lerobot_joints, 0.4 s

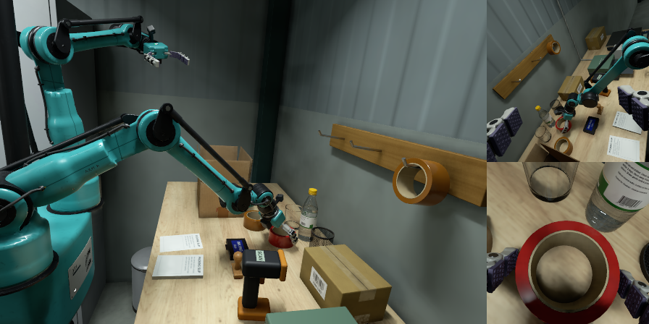R joints -18 64 132 10 54 163, 791 107 25, 51 32 -80, 53 -85 0, 116. L joints 61 -8 73 67 112 69, 352 308 643, 57 -74 -36, -82 -54 -19, 116. Torso joints 247. Camera 412 -782 559, 21 95 -25, 98 -19 8
{"right_j1.pos": -17.9, "right_j2.pos": 63.6, "right_j3.pos": 132.2, "right_j4.pos": 10.2, "right_j5.pos": 53.9, "right_j6.pos": 162.8, "right_grip.pos": 100, "left_j1.pos": 61.5, "left_j2.pos": -8.4, "left_j3.pos": 73.5, "left_j4.pos": 67.4, "left_j5.pos": 112.3, "left_j6.pos": 69.3, "left_grip.pos": 100, "t1.pos": 247.0}

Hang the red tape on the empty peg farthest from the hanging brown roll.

{"right_j1.pos": -18.1, "right_j2.pos": 65.0, "right_j3.pos": 131.9, "right_j4.pos": 10.1, "right_j5.pos": 53.9, "right_j6.pos": 162.9, "right_grip.pos": 100, "left_j1.pos": 61.5, "left_j2.pos": -8.4, "left_j3.pos": 73.5, "left_j4.pos": 67.4, "left_j5.pos": 112.3, "left_j6.pos": 69.3, "left_grip.pos": 100, "t1.pos": 247.0}
